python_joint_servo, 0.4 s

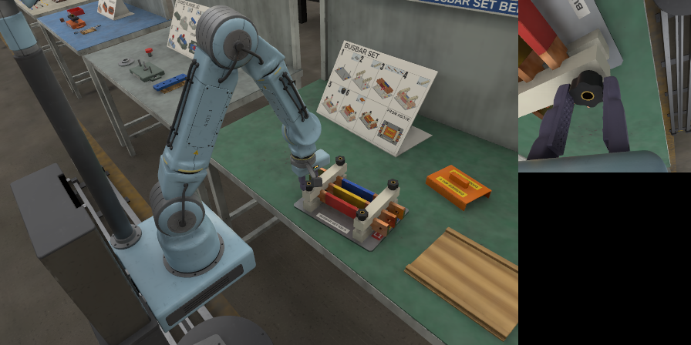R joints 17 24 7 134 -14 27 -91, 410 -69 107, 0 0 -100, -99 16 0, 29. Torso joints 564. Camera -119 -666 824, 42 65 -63, 78 -62 -12
arm.servo_j([0.293, 0.411, 0.120, 2.336, -0.247, 0.464, -1.595])
arm.gripper.move(0.029)
torso.move(0.564)

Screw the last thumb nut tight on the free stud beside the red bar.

arm.servo_j([0.027, 0.422, -0.161, 2.317, 0.039, 0.478, -0.900])
arm.gripper.move(0.000)
